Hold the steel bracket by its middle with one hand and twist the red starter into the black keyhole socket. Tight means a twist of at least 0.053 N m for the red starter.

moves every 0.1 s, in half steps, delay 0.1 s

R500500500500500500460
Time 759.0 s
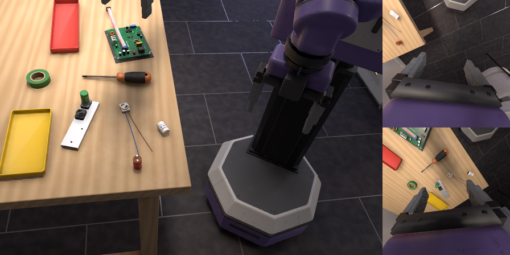C550 R475612420500600500591500459094e492588496 L553616348500600500591500459094e630543375

R505516474504488501460
R512542437508466500460
R519568397512448501488
R524586374516434503500
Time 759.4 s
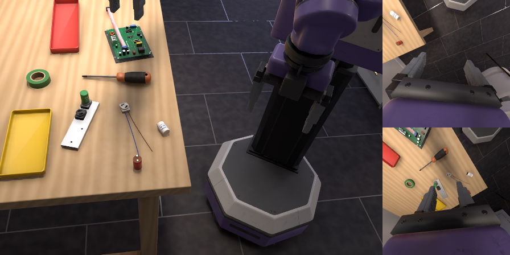C550 R476616414500600503595501470046e489590490 L553616348500600500591500459094e630543375

R528592362516430503500e457538362 Le500500500
R528592360518428503500
R528590360516428503500
R528590362515428504500
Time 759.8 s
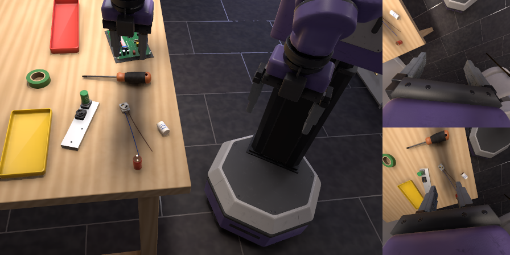C550 R480630394496599512600503506046e483596469 L553616348500600500591500459094e630543375

R526592360515428504500
R526592360515426504500
R524594359516426503500
R523594363516426503500
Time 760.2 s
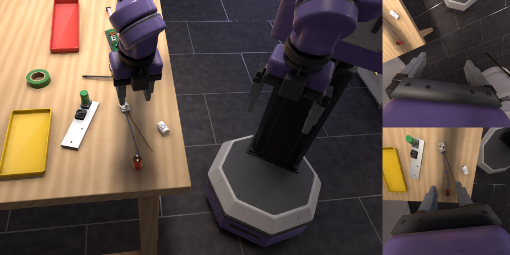C550 R484644373490598518591502542046e484600446 L553616348500600500591500459094e630543375

R517598390513440504500
R508598429507460504500
R501584467
R499558489
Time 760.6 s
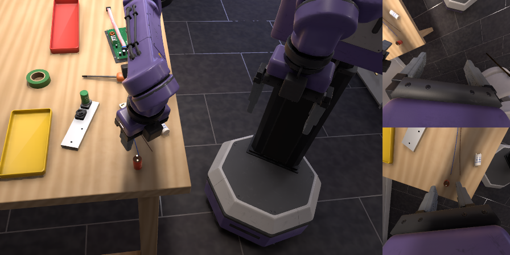C550 R486658359484596521577499564046e489604432 L553616348500600500591500459094e630543375

hold
R500512500
hold
hold
